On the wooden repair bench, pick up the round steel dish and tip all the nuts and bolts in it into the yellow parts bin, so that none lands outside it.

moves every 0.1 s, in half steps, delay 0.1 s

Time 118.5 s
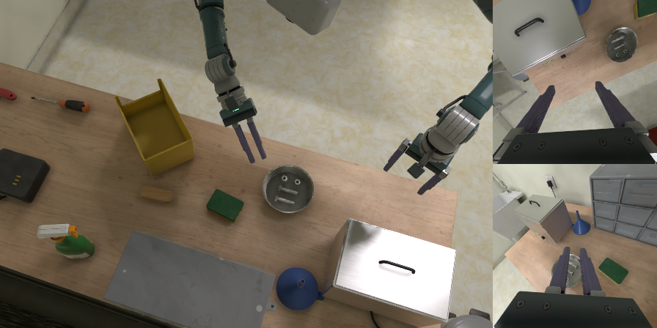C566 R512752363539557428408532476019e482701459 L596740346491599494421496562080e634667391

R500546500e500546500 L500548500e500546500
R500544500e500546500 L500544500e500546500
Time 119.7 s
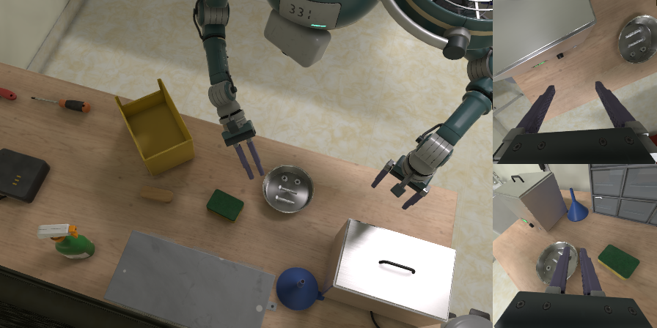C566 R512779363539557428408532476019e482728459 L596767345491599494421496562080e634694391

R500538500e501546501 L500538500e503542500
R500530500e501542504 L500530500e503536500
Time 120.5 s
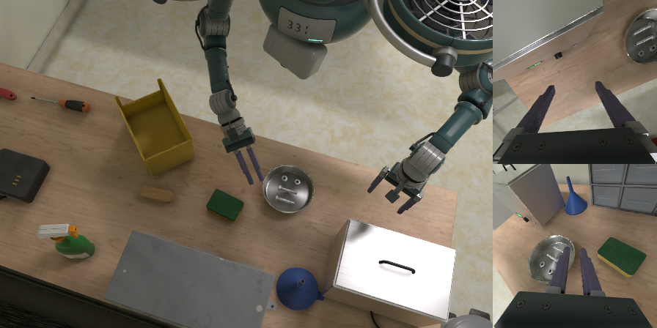C566 R512788363539557428408532476019e483738459 L596776345491599494421496562080e635703391

R501504499 L500502500
R506514494
R514530489
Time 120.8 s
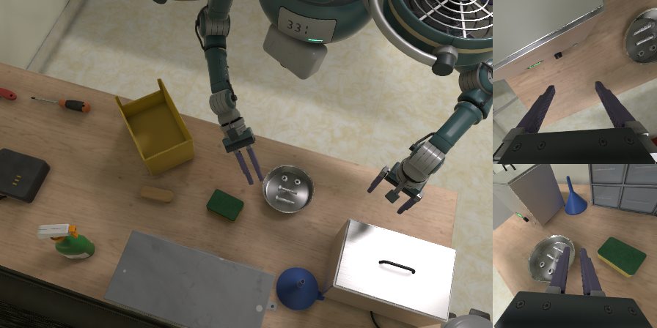C566 R512789363539557428408532476019e483738459 L596776346491599494421496562080e635703391

R526552480
R533566473
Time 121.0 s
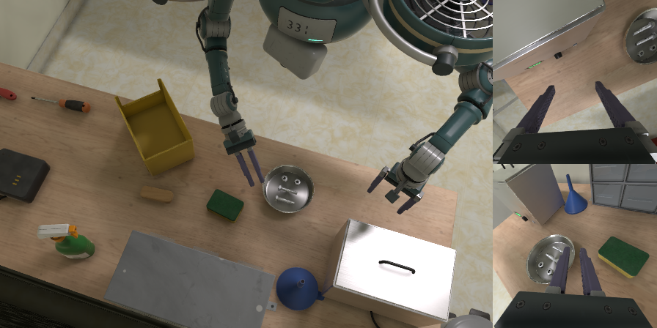C566 R513791362539557428408532476019e483739458 L596776346491599494421496562080e635703391

R531564475
R523554480
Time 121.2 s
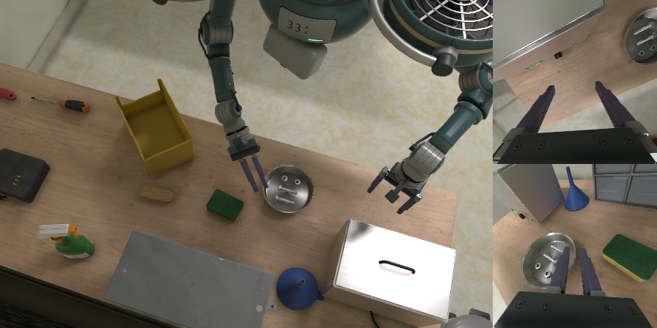C566 R517797360539557428409533476019e485739452 L596776346491599494421496562080e635704391

R513538487
R506524492
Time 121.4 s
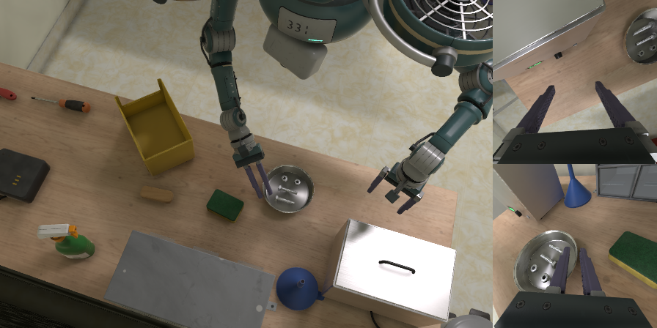C566 R520803357539557428409533476019e486738446 L596776345491599494421496562080e635703391

R504512496
hold
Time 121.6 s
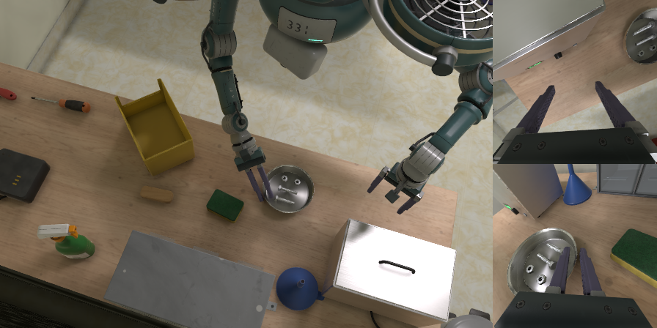C566 R520805356539557428408532476019e487738443 L596776345491599494421496562080e635703391

hold
R500500500501500499481
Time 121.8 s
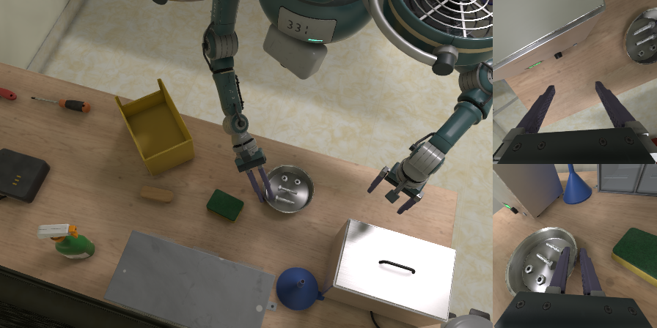C566 R520806356539557428408532476019e487738442 L596776345491599494421496562080e635704391

hold
hold
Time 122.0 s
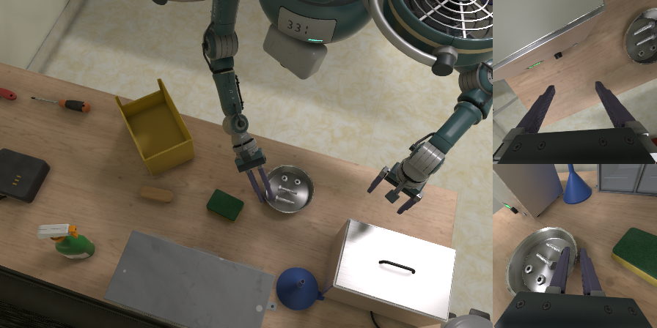C566 R520806356539557428408533476019e487738442 L596776345491599494421496562080e635704391

hold
hold
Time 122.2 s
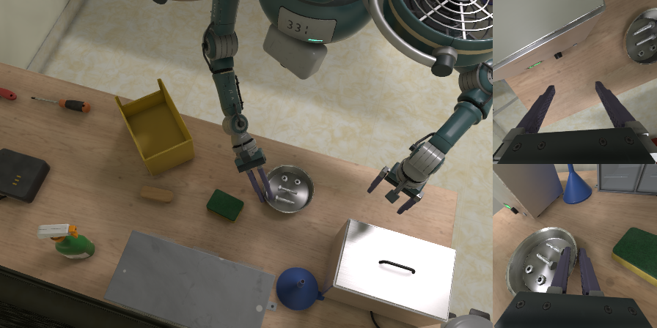C566 R520806356539557428409533477012e487738442 L596776345491599494421496562080e635704391

hold
R499498501
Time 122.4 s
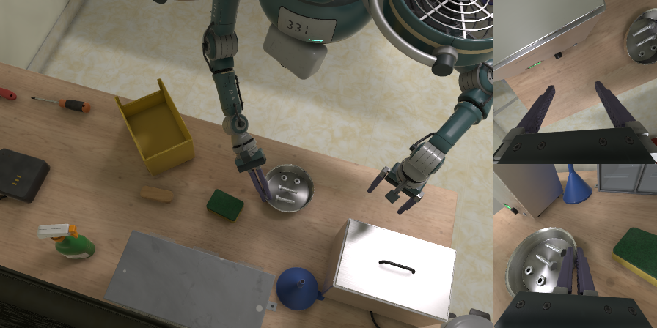C566 R521806356539557428409533477006e487738442 L596776345491599494421496562080e635703391

R499492501
R500482500
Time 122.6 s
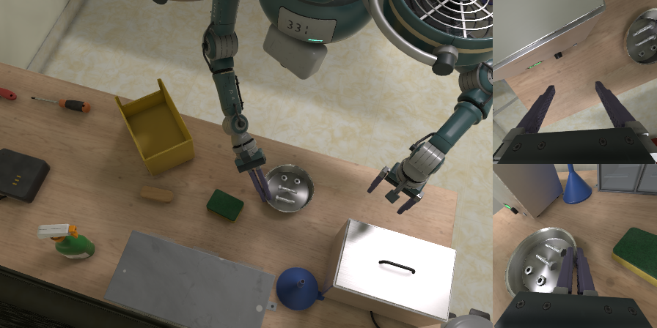C566 R521806356539557428409533477006e487738442 L596776345491599494421496562080e635704391

R503464500
R501448499
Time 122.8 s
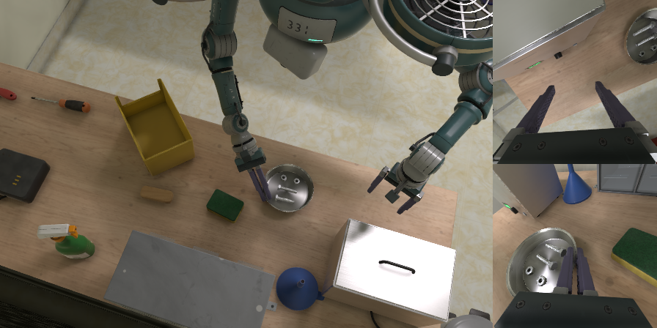C566 R520805356539558428408532477006e486738443 L596776346491599494421496562080e635704391

R500440500
R499440499
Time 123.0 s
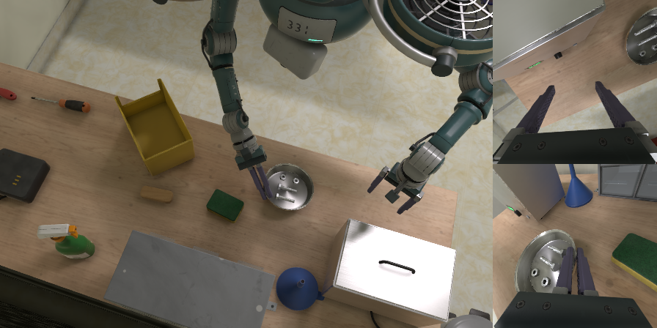C566 R521801357539558428408532476007e487738447 L596776346491599494421496562080e635704391

R499454499
R499470499499500499500
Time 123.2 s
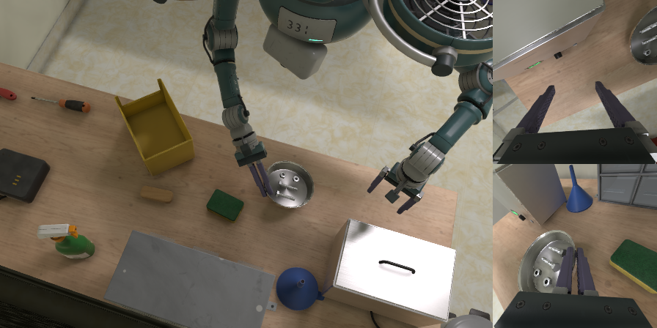C566 R520795357539558428408532477007e488739450 L596776346491599494421496562080e635704391

R501484499
hold
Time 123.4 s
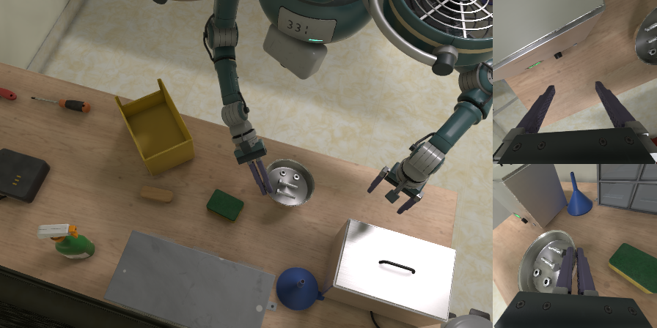C566 R520792356539558428408532477007e488739451 L596776346491599494421496562080e635704391

hold
hold
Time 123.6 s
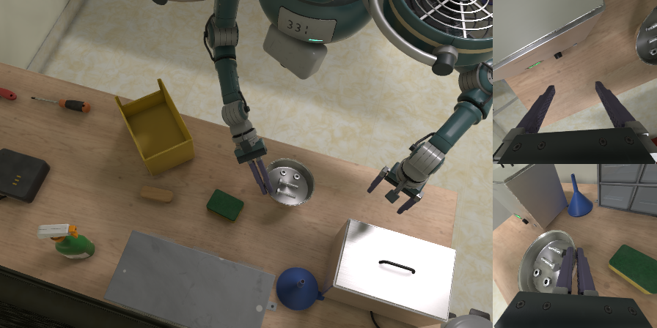C566 R520791356539558428408532476007e488739452 L596776346491599494421496562080e635704391

R489490500500502497500
R477478500500504497500
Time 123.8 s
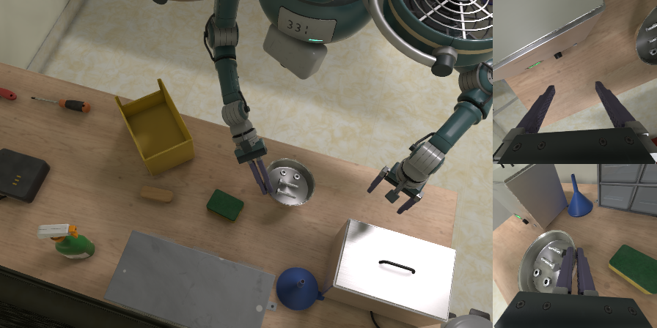C566 R520791356539558428408532476007e488739452 L596776346491599494421496562080e635704391

R455462500500508497500
R438448500500512500500
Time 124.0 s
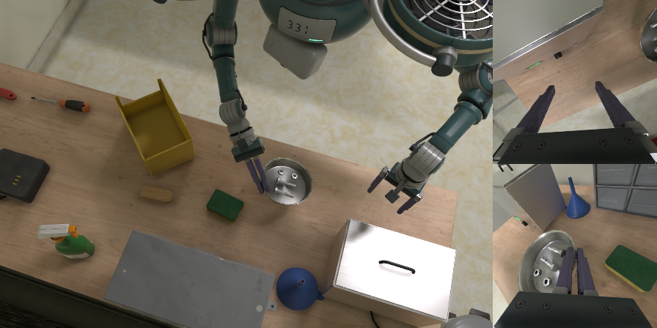C566 R517789356538558428408532478007e488739452 L596776346491599494421496562080e635704391

R418438502500516500500
R408434504499518499500e460492525
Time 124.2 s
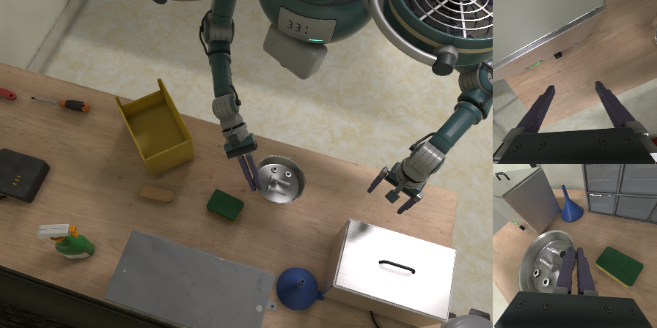C566 R510783356534558426407532482007e486739455 L596776346491599494421496562080e635704391

R400436509500518497500
R395440513499518499500
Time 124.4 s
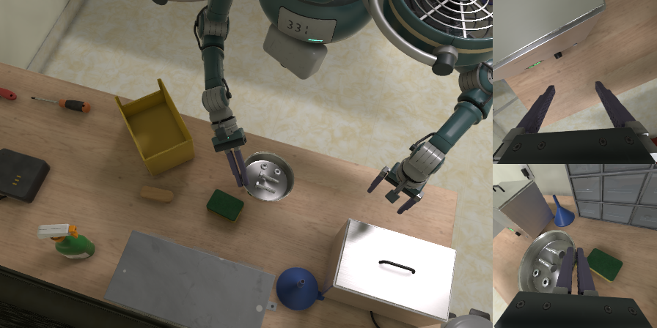C566 R501777357530558424406532488007e482738457 L596776346491599494421496562080e635704391

R392448519499520499500
R391454520499520499500
